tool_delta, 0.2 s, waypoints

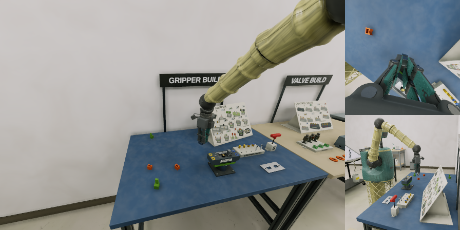R 180 397 576, -1 100 0, 75 0 66, 13. Base. Camera 560, 0 39 92, 100 0 0

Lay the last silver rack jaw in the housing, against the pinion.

R439502493500499530487 B500500500
